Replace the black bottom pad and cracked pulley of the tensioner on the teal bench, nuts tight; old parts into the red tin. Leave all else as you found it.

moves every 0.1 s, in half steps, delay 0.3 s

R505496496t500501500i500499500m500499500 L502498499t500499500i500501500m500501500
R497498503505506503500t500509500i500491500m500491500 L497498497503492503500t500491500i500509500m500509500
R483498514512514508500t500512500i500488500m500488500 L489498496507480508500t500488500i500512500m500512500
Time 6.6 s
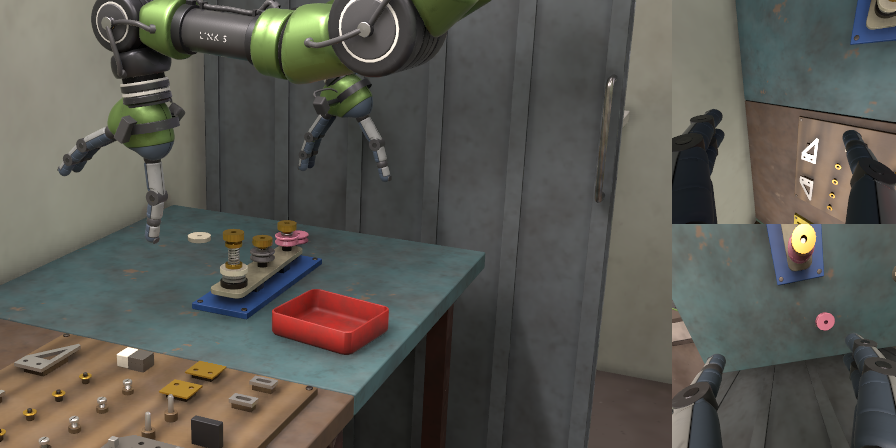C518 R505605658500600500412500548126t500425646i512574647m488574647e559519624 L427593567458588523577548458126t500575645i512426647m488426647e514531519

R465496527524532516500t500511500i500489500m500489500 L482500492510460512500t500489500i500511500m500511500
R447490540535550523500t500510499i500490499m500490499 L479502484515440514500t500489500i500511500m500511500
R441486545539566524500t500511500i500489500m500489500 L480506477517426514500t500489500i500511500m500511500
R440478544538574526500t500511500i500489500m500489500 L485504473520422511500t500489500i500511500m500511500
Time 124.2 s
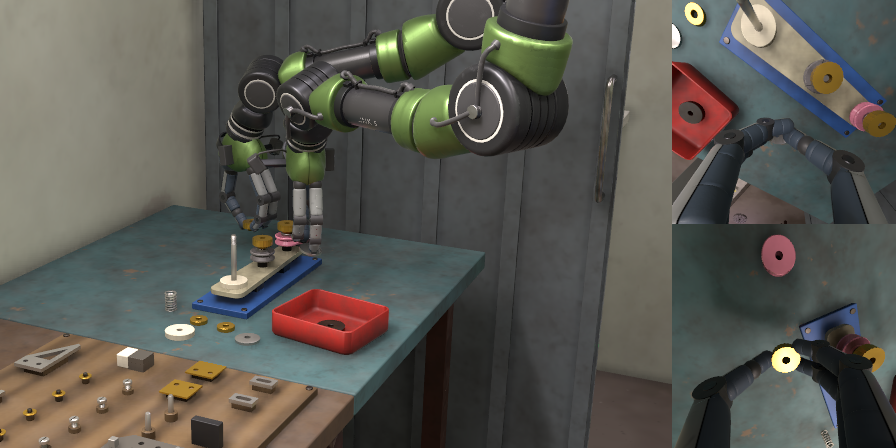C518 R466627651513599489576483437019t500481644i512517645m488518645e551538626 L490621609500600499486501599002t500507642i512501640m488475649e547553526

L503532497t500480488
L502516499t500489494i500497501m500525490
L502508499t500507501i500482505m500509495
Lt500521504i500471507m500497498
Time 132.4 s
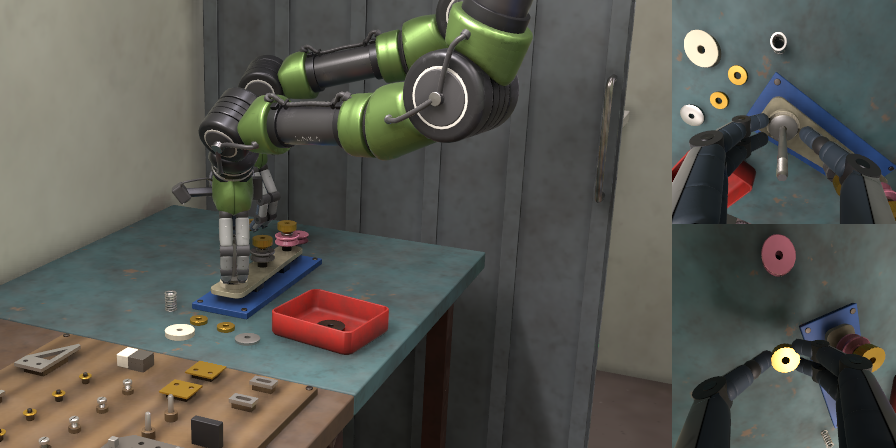C518 R466627651513599489576483437019t500481644i512517644m488518645e551538626 L464627596500600500486500599033t500526645i512475647m488476647e535550529

L507416481
Rt500527487i500479490m500477490 L510438462
L517472430
L524500403
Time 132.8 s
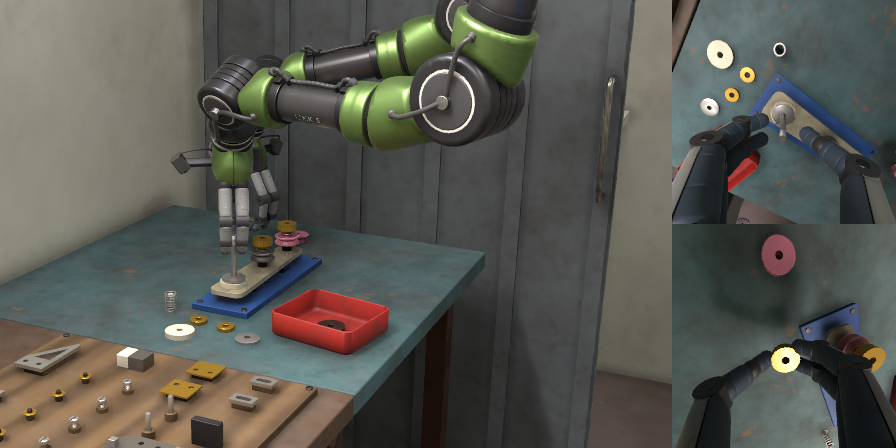C518 R466627651513599489576483437019t500481644i512517644m488518645e551538626 L464614596499600500486500599033t500526645i512475647m488476647e537551527

L529528386
L530550385
L528572394
L524588411
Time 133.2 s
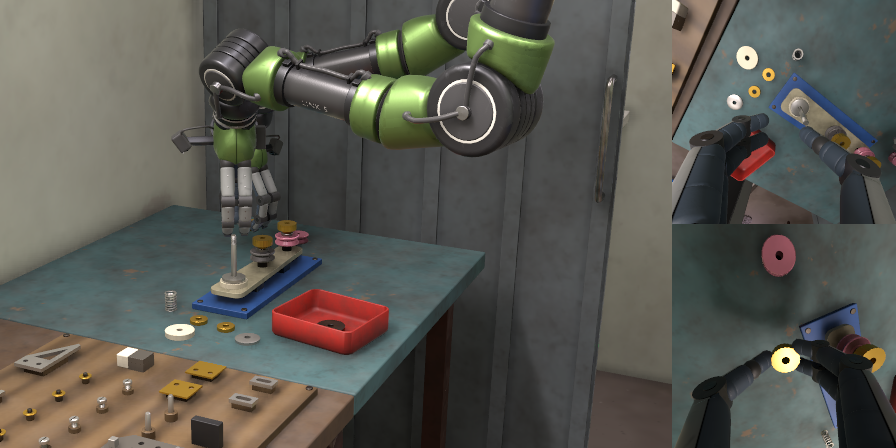C518 R466627651513599489576483437019t500481644i512517644m488518645e551538626 L466607586500600500486500599033t500526645i512475647m488476647e542553522

L518594438
L511588461
L506560482
L503530492
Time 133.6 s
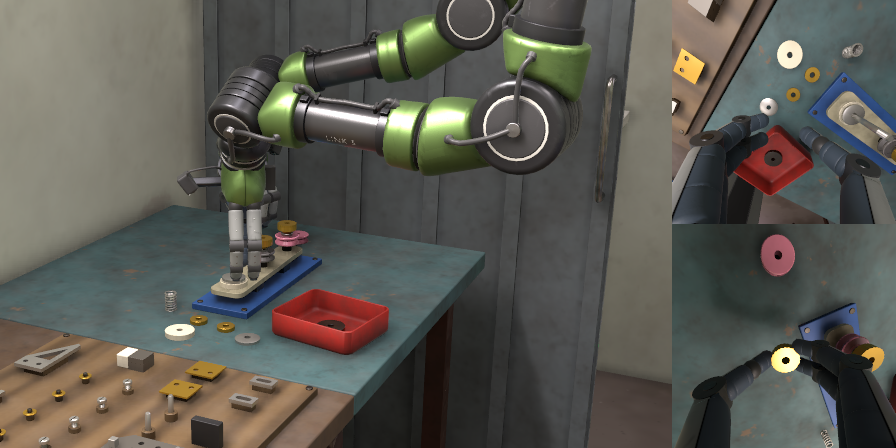C518 R466627651513599489576483437019t500481644i512517644m488518645e551538626 L470618567500600500486500599033t500526645i512475647m488476647e551555514

hold
hold
hold
hold
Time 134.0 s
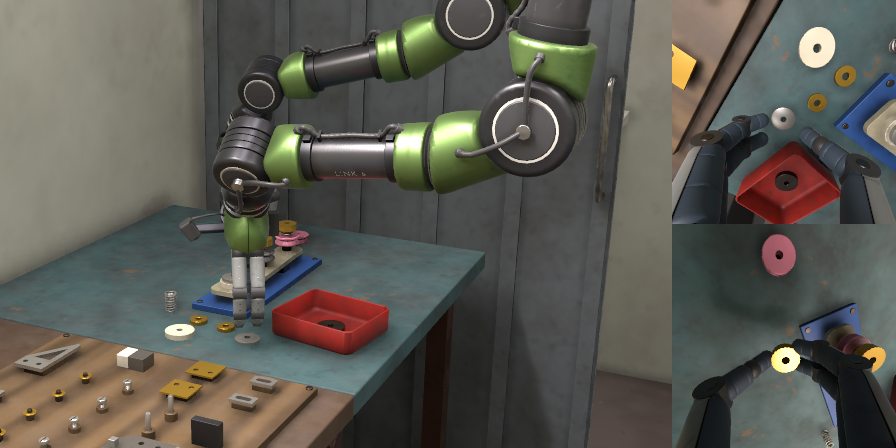C518 R466627651513599489576483437019t500481644i512517644m488518645e550537626 L471630562500600500486500599033t500526645i512475647m488476647e552555513

L501516502
L501530502
L503536500
L502530499
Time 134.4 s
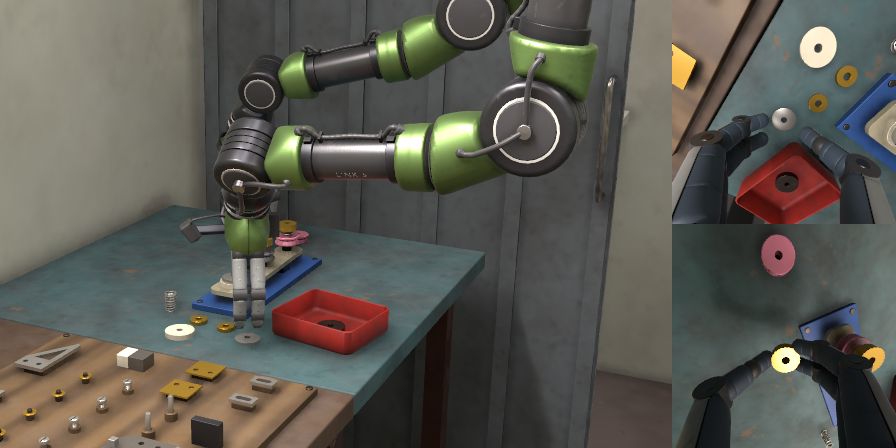C518 R466627651513599489576483437019t500481644i512517644m488518645e551538626 L471630562500600500486500599033t500526645i512475647m488476647e553555513

hold
L502508499
hold
L503500500t500496500i500505500m500504500
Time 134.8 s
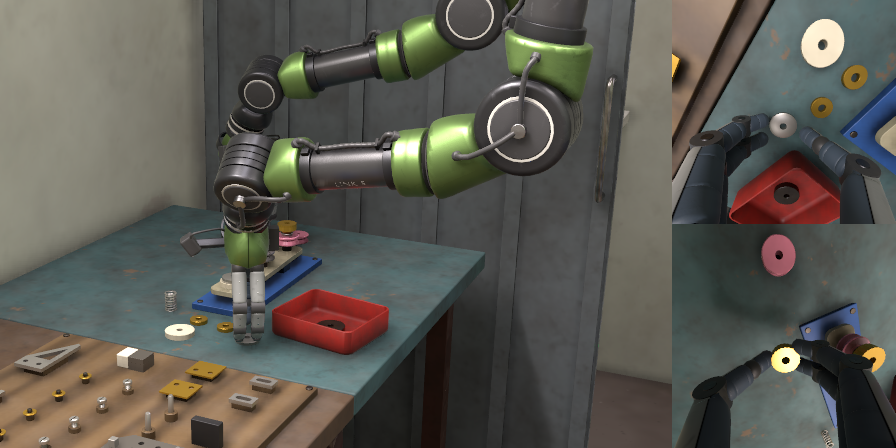C518 R466627651513599489576483437019t500481644i512517644m488518645e551538626 L471636562500600500486500599033t500526645i512475647m488476647e551555514

Lt500495500i500506500m500505500
Lt500495500i500506500m500505500
Lt500495500i500506500m500505500
Lt500495500i500506500m500505500
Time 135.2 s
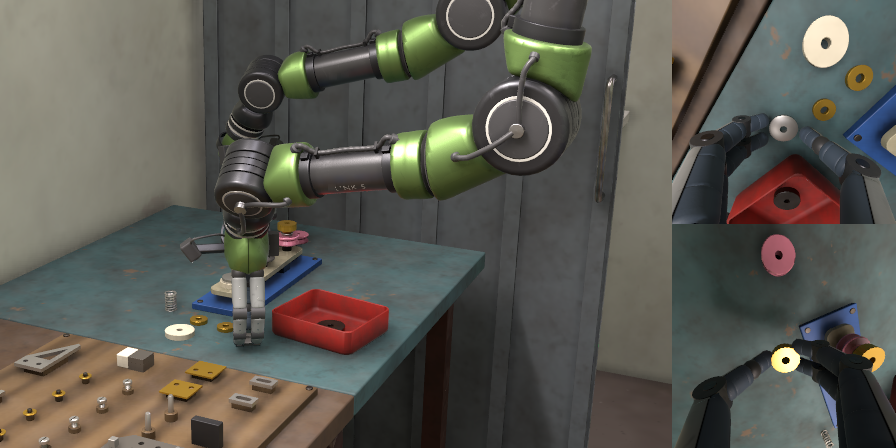C518 R466627651513599489576483437019t500481644i512517644m488518645e551538626 L471636562500600500486500599032t500525645i512476647m488476647e551555514

Lt500495500i500506500m500505500
Lt500495500i500506500m500505500
Lt500495500i500502499m500502500
Lt500494498i500506497m500505498
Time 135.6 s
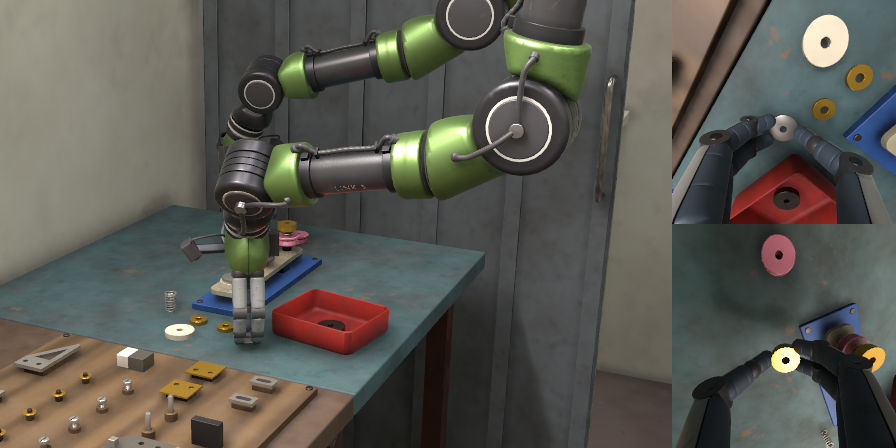C518 R466627651513599489576483437019t500481644i512517644m488518645e551538626 L471636563500600500486500599018t500519645i512483647m488482647e551555514

Lt500483492i500515493m500514494
Lt500473485i500524489m500523490
Lt500470482i500526487m500525488
hold
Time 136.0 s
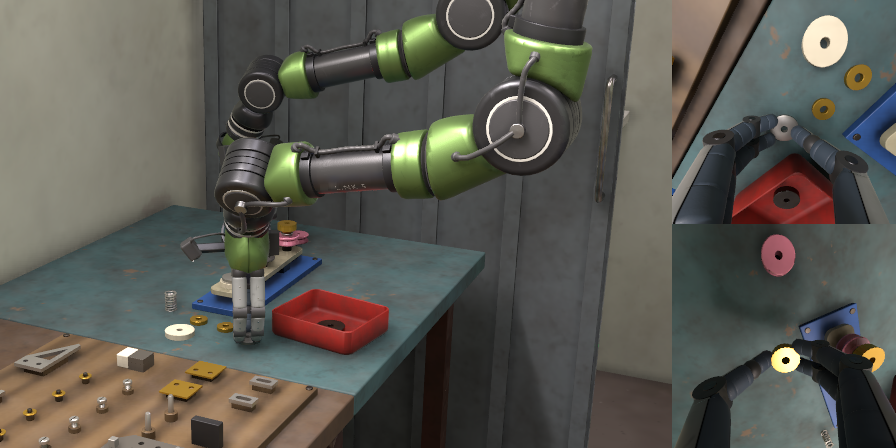C518 R466627651513599489576483437019t500481644i512517644m488518645e551537626 L471636563500600500486500599015t500516646i512485647m488484647e551555514

hold
L501470502
L501438504
L496406517
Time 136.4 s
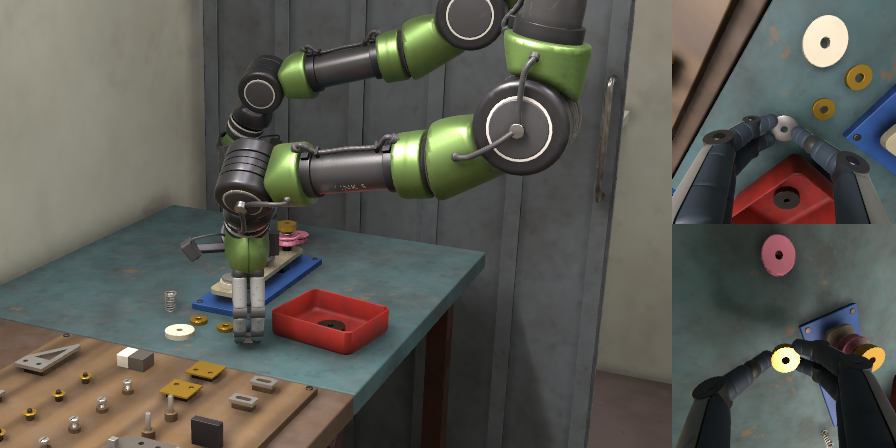C518 R466627651513599489576483437019t500481644i512517644m488518645e551537626 L471636563500600500486500599015t500516645i512485647m488484647e551555514

L495394531
L489392552
L485398571
L479410589
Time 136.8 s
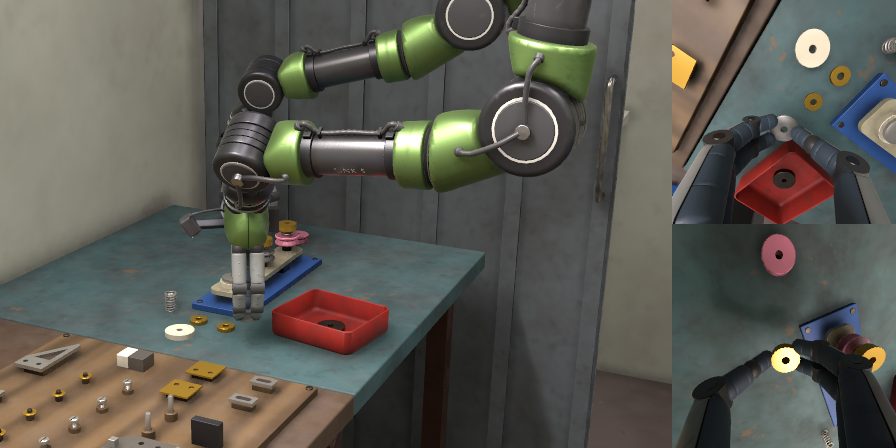C518 R466627651513599489576483437019t500481644i512517644m488518645e551538626 L471626564500600500486500599015t500516645i512485647m488484647e552555514

L478424603
L476444610
L478466606
L482494584
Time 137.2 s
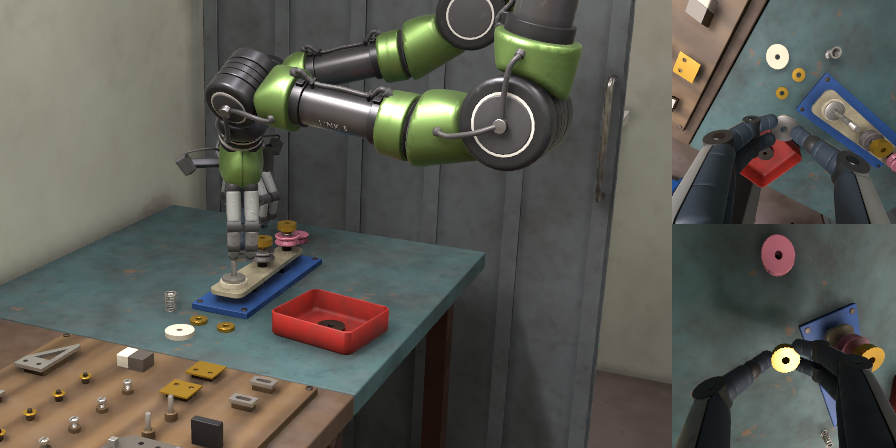C518 R466627651513599489576483437019t500481644i512517644m488518645e550537626 L468609576500600500486500599015t500516645i512485647m488484647e548554517

L489516554
L495520528
hold
hold
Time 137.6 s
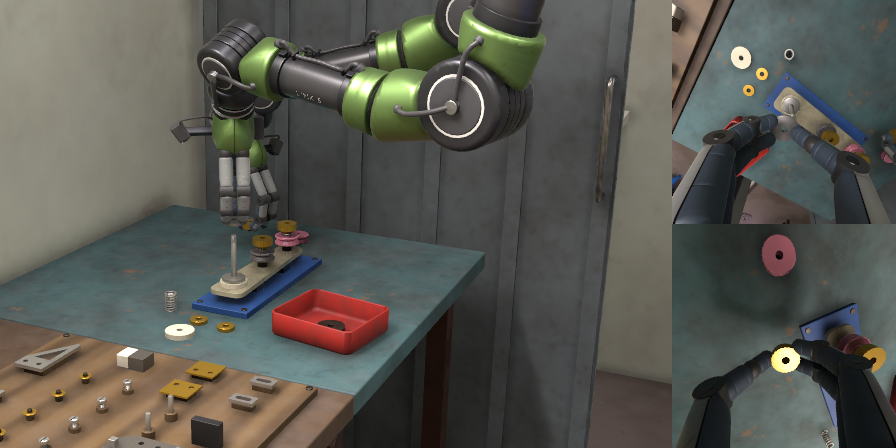C518 R466627651513599489576483437019t500481644i512517644m488518645e551538626 L464605593500600499486501599015t500516645i512485647m488484647e538552525

hold
L502504496
L500510494
L500512494
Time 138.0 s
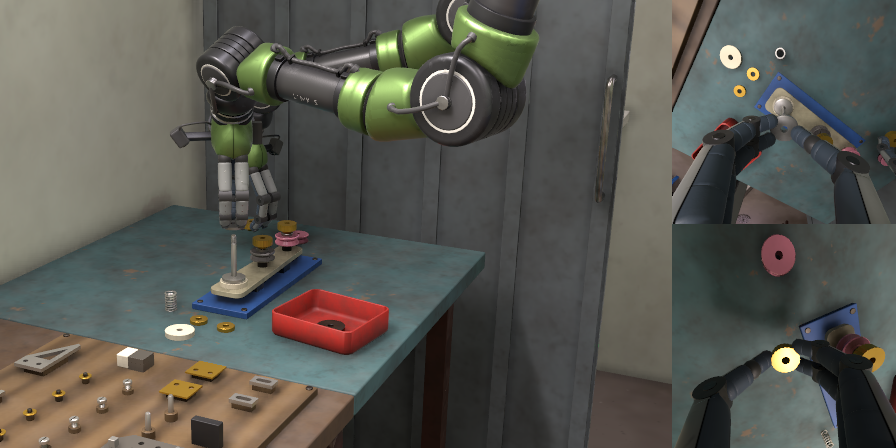C518 R466627651513599489576483437019t500481644i512517644m488518645e551538625 L464607596500600500486500599015t500516645i512485647m488484647e537551527

L502512496
L503512497
L503512497
L503508500
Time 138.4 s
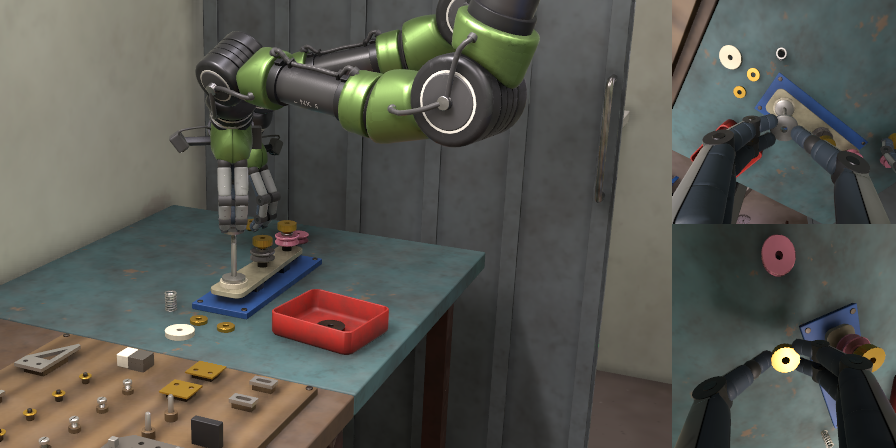C518 R466627651513599489576483437019t500481644i512517644m488518645e551538626 L464609595500600500486500599015t500516645i512485647m488484647e537551527

hold
hold
L502498499
hold
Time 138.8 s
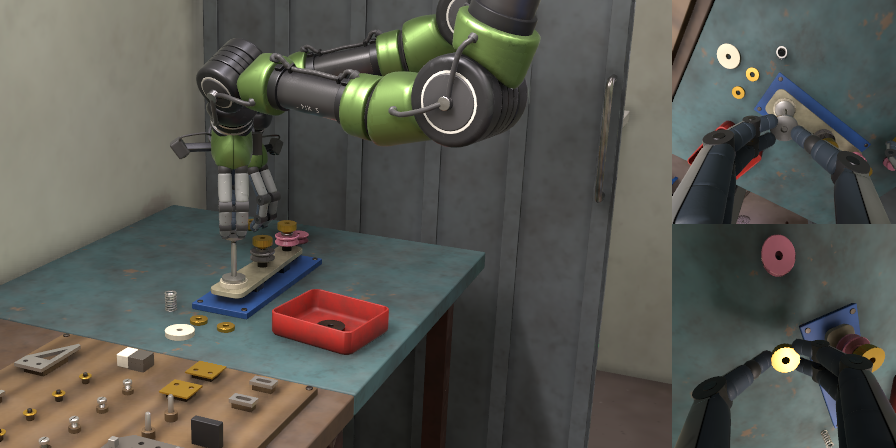C518 R466627651513599489576483437019t500481644i512517644m488518645e551538626 L464611595500600500486500599015t500516645i512485647m488484647e537551527

hold
L502522499
L502544499
L502562499
L502566499
L502556499
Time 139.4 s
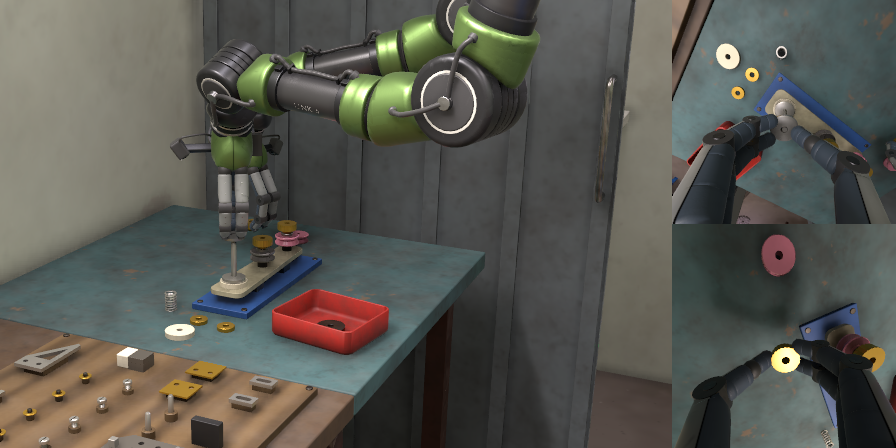C518 R466627651513599489576483437019t500481644i512517644m488518645e551538626 L464613595500600500486500599015t500516645i512485647m488484647e537551527

Rt500527486i500479491 L502540499t500471483
L502522499t500479489i500518492m500517492
L502510499t500495497i500503497m500503497
Lt500508500i500492499m500493499
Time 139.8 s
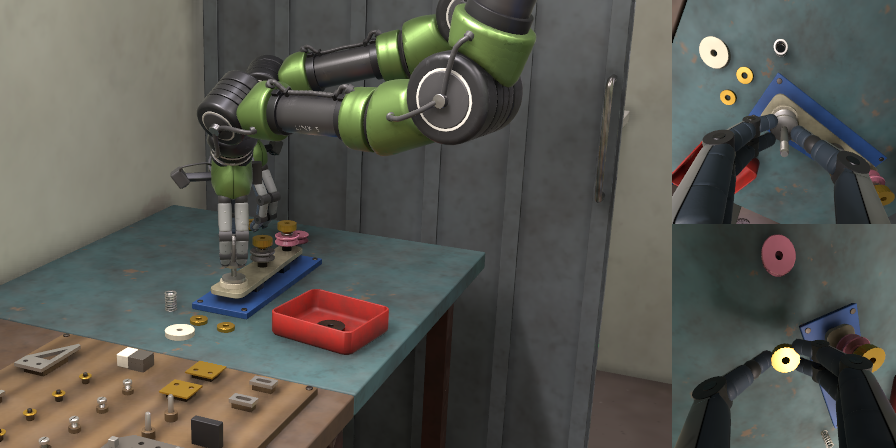C518 R466627651513599489576483437019t500481644i512517644m488518645e551538626 L464623595500600500486500599015t500516645i512485647m488484647e535550528

Lt500510501i500490500m500491500
Lt500511502i500490501m500491501
Lt500505501i500495501m500496501
Lt500501500i500499500m500499500
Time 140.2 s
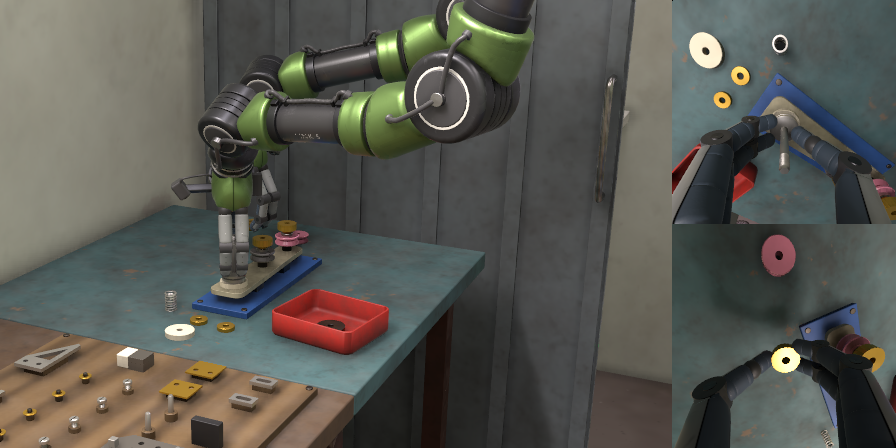C518 R466627651513599489576483437019t500481644i512517644m488518645e551538626 L464625595500600500486500599016t500517644i512484646m488483646e535550528

hold
hold
L502468499
L502438499
L502412499
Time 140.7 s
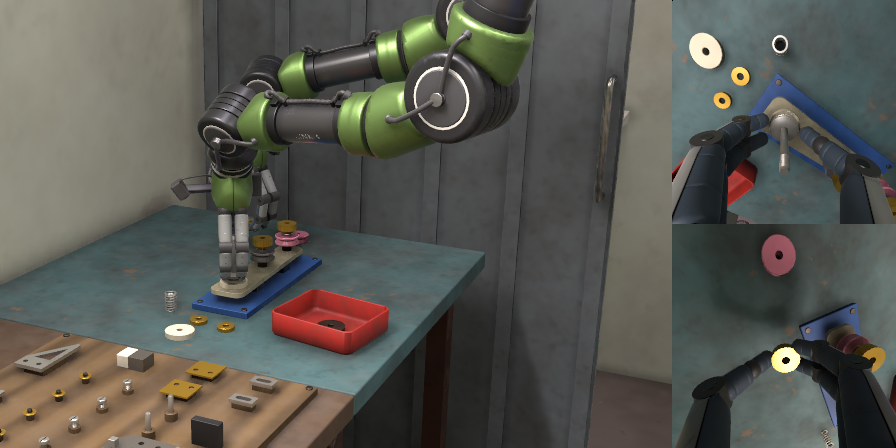C518 R466627651513599489576483437019t500481644i512517644m488518645e551538625 L464625595500600500486500599033t500526645i512475647m488476647e535550528

L502408496
L496420483
L486442465t500503500i500497500m500496500
L469474437
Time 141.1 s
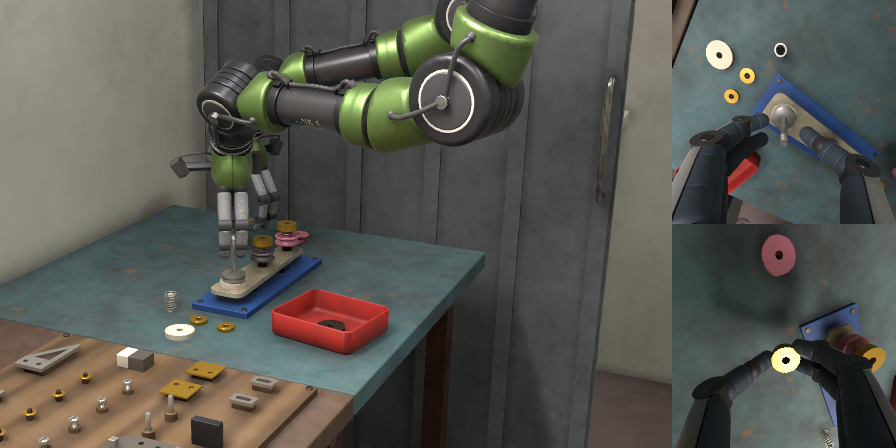C518 R466627651513599489576483437019t500481644i512517644m488518645e551538626 L463615595500600500486500599033t500526645i512475647m488476646e536551527

L456502414i500497500m500497500
L448530400
L450550398
L456572409
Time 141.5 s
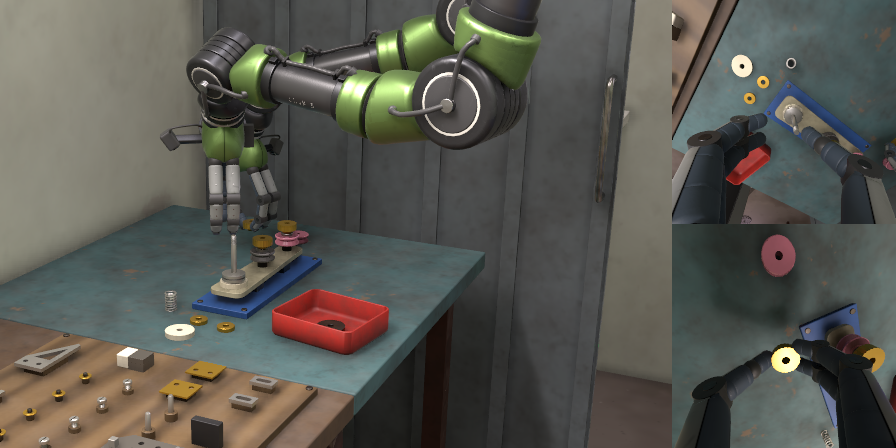C518 R466627651513599489576483437019t500481644i512517644m488518645e551538626 L460607588500600500486500599038t500528645i512473647m488473647e537551525

L463584423
L474590446
L485584468
L495558485
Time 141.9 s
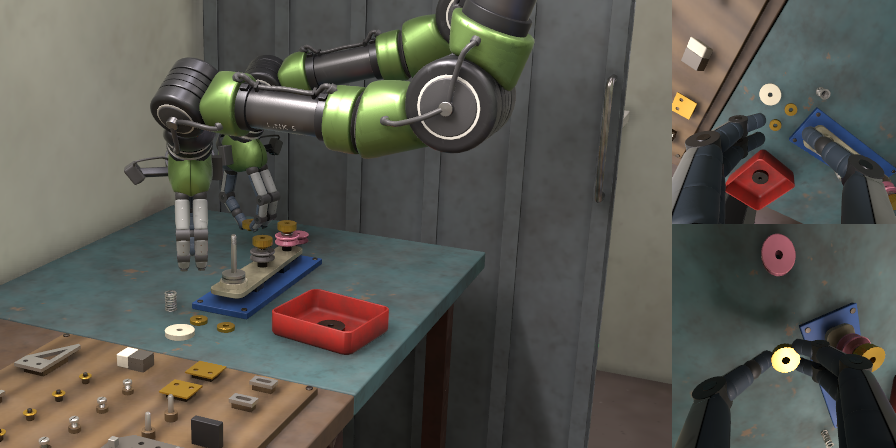C518 R466627651513599489576483437019t500481644i512517644m488518645e551538626 L451616572500600500486500599039t500529645i512472647m488472647e534551522

hold
hold
hold
hold
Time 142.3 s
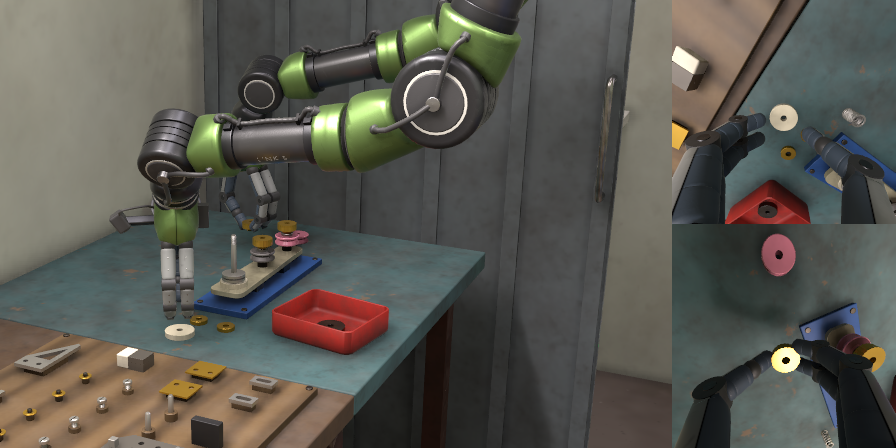C518 R466627651513599489576483437019t500481644i512517644m488518645e551538626 L448629567500600500486500599039t500529645i512472647m488472647e529550521

L502516499
L502530499
L502536499500498500500
L503530500
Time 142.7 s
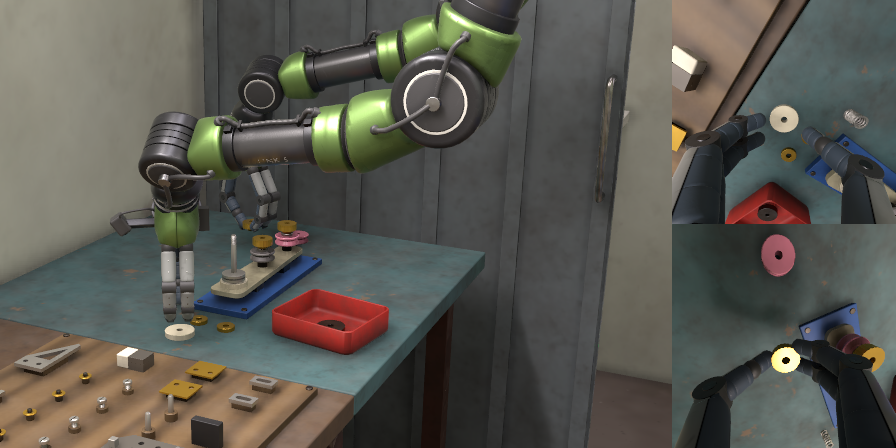C518 R466627651513599489576483437019t500481644i512517644m488518645e551538625 L448629567500600500486500599039t500529645i512472647m488472647e530550521

hold
L503506500
hold
Lt500496500i500505500m500504500
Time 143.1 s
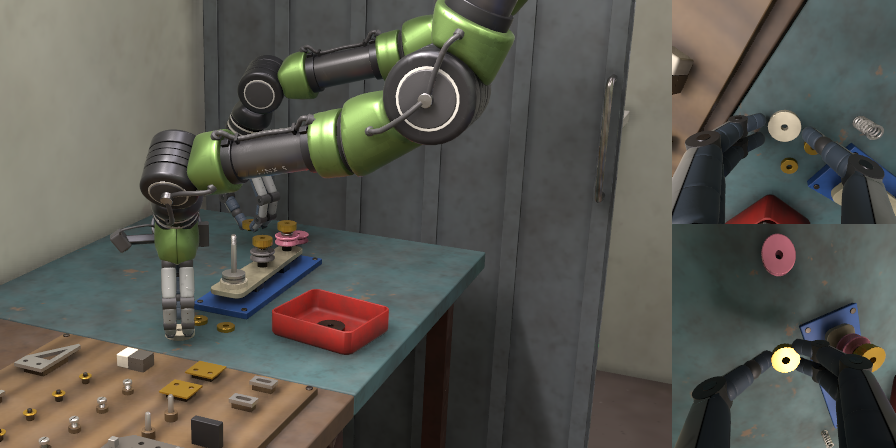C518 R466627651513599489576483437019t500481644i512517644m488518645e551538626 L448635566500600500486500599039t500529645i512472647m488472647e528549522

Lt500495500m500505500
Lt500495500i500505500m500505500
Lt500495500i500505500m500505500
Lt500495500i500505500m500505500
Lt500495500i500505500m500505500
